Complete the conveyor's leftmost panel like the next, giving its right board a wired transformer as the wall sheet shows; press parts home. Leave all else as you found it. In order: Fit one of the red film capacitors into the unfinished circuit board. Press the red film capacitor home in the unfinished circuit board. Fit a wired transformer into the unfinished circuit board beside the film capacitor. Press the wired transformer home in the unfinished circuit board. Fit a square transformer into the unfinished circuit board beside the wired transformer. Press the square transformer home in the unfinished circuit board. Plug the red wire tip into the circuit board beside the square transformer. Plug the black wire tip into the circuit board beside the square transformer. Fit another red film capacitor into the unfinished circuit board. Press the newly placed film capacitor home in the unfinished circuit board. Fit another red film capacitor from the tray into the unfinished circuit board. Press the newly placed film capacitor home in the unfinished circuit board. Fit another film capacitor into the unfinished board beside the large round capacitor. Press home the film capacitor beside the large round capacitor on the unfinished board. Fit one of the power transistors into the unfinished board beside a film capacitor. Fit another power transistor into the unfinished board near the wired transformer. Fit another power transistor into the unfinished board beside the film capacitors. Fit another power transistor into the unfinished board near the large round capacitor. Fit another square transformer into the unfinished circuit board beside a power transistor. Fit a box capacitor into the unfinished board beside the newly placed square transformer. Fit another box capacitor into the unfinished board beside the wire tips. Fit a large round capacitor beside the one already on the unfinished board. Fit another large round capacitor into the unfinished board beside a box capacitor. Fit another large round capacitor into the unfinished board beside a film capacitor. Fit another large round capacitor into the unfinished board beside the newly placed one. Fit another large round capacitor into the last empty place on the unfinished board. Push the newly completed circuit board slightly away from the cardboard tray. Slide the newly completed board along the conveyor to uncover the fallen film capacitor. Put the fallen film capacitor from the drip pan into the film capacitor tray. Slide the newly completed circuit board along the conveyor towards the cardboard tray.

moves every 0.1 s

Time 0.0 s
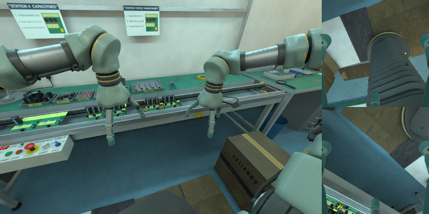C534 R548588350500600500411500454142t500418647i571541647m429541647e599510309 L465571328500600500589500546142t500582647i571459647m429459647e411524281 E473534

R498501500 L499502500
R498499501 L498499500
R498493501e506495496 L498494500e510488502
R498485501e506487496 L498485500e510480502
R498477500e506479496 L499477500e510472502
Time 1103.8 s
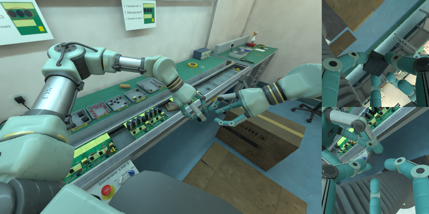C541 R553577330434570526566571475035t500475647i522513646m478513646e636539262 L542585334567570474564464568031t500525646i519490646m479489646e440539351 E522542

B484480572
B485482565
B488485556
B491488545
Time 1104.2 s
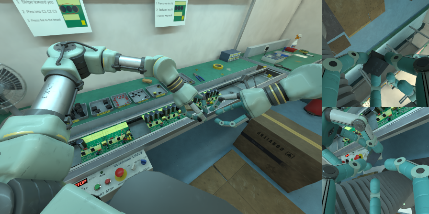C542 R554577327434571525566571475035t500475647i522513646m478513646e639538256 L543585332567570474564465569031t500525646i519490646m479489646e441537344 E522542

L506497494 B493491533
R509496488 B495494521
R508497487501500501500 L507497486 B497498509
B499500508
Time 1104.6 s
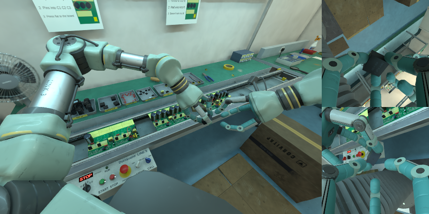C542 R557576321434570527566571475035t500475647i522513646m478513646e642537250 L545584326566570475564464568031t500525646i519490646m479489646e443533340 E522542

L501502500 B499502516
R499503508 B500503528
B501504539
L499503506499500499500 B502505549
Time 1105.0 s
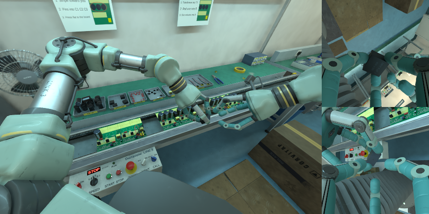C542 R555576323434570526566571475035t500475647i522513646m478513646e641537250 L544584328566570474564464568031t500525646i519490646m479489646e443534341 E522542

Lt499487495i494505497m513514492 B502506558
L503500498 B502507566
B502507572
B503506578
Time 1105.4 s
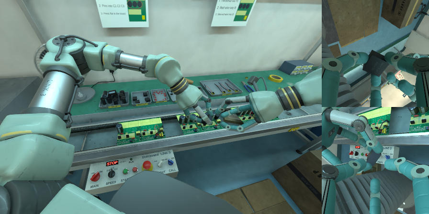C543 R557576319434571525566571475035t500475647i522513646m478513646e646537240 L546585324567569474564464568031t500525646i519490646m479489646e448533336 E522542

R506500492 B503506581
B502507582
B501508580
B501508579
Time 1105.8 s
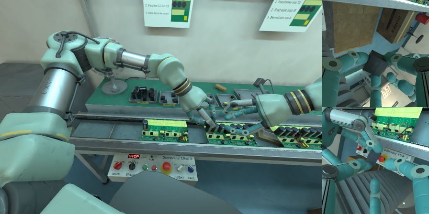C543 R559576316434570526565571475035t500475647i522513646m478513646e647538235 L547584321567570474564464568031t500525646i519490646m479489646e450530335 E522542

B501508576
B502508571
B502507563
B502506555
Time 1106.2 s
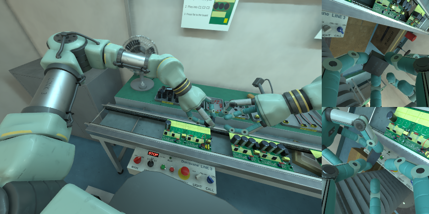C543 R559576316434570526566571475035t500475647i522513646m478513646e647538239 L547584321567570474564464568031t500525646i519490646m479489646e448531333 E522542

B501504547
B501503537
L503501498 B500502526
L503501499500500501500 B500502514
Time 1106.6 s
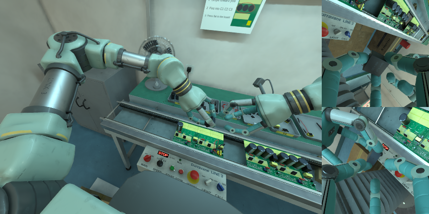C543 R559576316434570526566571475035t500475647i522513646m478513646e647538239 L547584321567570474564464568031t500525646i519490646m479489646e448530334 E522542

hold
hold
hold
hold
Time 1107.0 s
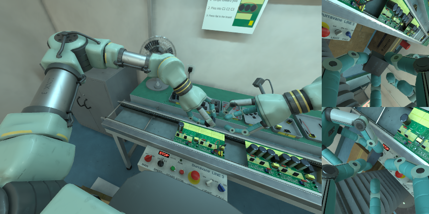C543 R559576316434570526566571475035t500475647i522513646m478513646e647538239 L547584321566570474564465568031t500525646i519490646m479489646e448530333 E522542

hold
hold
R494508502500501500500 L501501497
R488516505499501500500
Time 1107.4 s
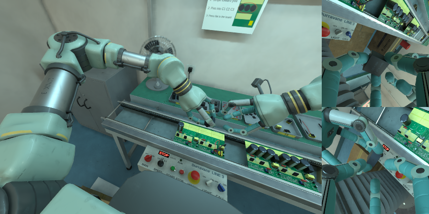C543 R557577317434570526566571474035t500475647i522513646m478513646e647538240 L547584321566570474564465568031t500525646i519490646m479489646e447530334 E522542

R485519506
R489515506
R493511504
R496508502
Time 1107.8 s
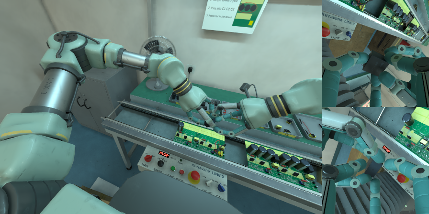C543 R552583319434571526565571474035t500475647i522513646m478513646e645540245 L547584321566570474564465568031t500525646i519490646m479489646e447530333 E522542

R498505501500500501500
hold
R502501500
Rt500504500i497498500m503498500
Rt500505500m504498500
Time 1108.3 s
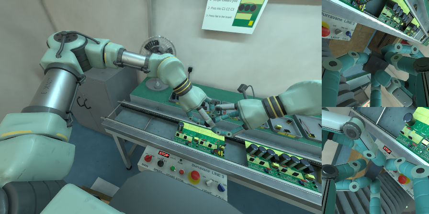C543 R551583319434570526565571474034t500475647i522513646m478512646e644540246 L547584321566570474564465568031t500525646i519490646m479489646e447530333 E522542

Rt500505500i497498500
Rt500505500i496498500m504498500
Rt500505500i501500500m504498500
Rt500500499i501500500
Rt500505498i495496498m505497498
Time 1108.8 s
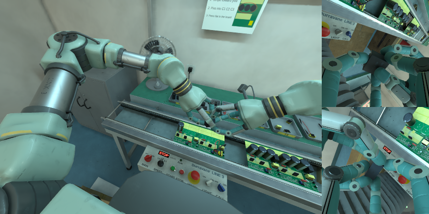C543 R552583319434570526565571474027t500480647i520512647m482511647e644540246 L547584321566570474564465568031t500526646i519490646m479489646e447530333 E522542

Rt500513494i483490492m514491492
Rt500520491i475486486m522487486
Rt500516492i483489490m517489489
Rt500516492i492490494m512489492
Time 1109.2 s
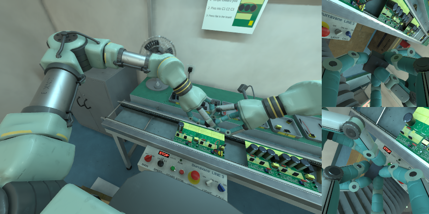C543 R551584319434570526565571474013t500482646i507510642m492510643e644540246 L547584321566570474564464568031t500526646i519490646m479489645e447530333 E522542

Rt500517491i498489497m504488495
Rt500518491i498488497
Ri498487496m504486495
Rt500519490i497486495m504485494
Rt500520489
Ri496485495m505484494 Lt499489496i495504498m510509495
Rm505484493 Lt500496499i498501500m503504499
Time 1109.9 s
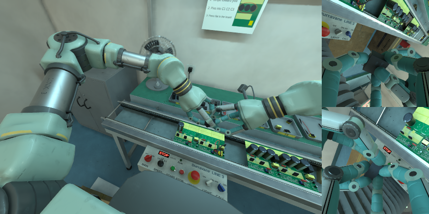C543 R552584319434570526565571474013t500481646i508510643m492509643e644540246 L547584321566570474564464568032t500526646i519490646m479489646e447530333 E522542

Ri497484494m505483493 Lt500501500i501500500m499500500
Rt500521489 Lt500502500i502499500m498499500
Rt500521488i497484494m505483493 Lt500503500i503498500m497499500
Lt500503500i503498500m497499500
Rt500523488i497484494m505482493
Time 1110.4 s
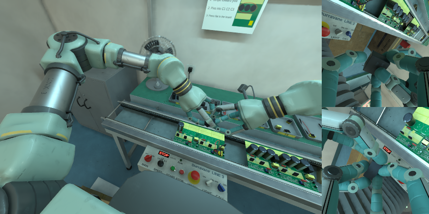C543 R552583319434570526565571474013t500480647i508508643m492508643e644540246 L547584321566570474564465568039t500530646i522488646m475487646e447530333 E522542

Rt500522489i486488489m515488489 Li502499500m499499500
Ri485488488m515488488 Li504497500m499498500
Rt500523488 Lm499498500
hold
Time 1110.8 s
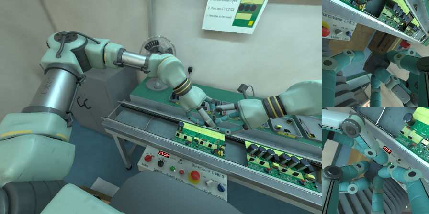C543 R552583319434570526565571474011t500481646i506509642m495509642e644540246 L547584321566570474564465568044t500530646i526486646m474486646e447530333 E522542

L500498499t500501500
L497496500t500502500i502498500m498498500
L494492502
L491490502t500502500
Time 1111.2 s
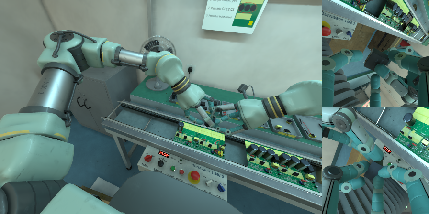C543 R552583319434570526565571474011t500481646i506509642m495509642e644540246 L545582322566570474564464568048t500532646i528484646m472484646e446530333 E522542

L490488503
L490488503
L492490503
Ri488487489m512486489 L494492501
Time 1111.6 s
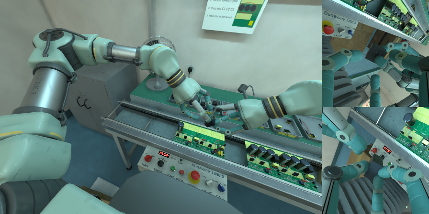C543 R552583319434570526565571474011t500481646i506509642m495509642e644540246 L541577323566570474564464568049t500533646i528484646m472484646e441529332 E522542

hold
L500499499
hold
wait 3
L502501497
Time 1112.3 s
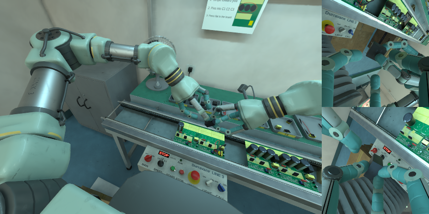C543 R552583319434570526565571474011t500481646i506509642m495509642e644540246 L540577324566570474564465568049t500533646i528484646m472484646e440528331 E522542

L503501496
L503501496
hold
hold
hold
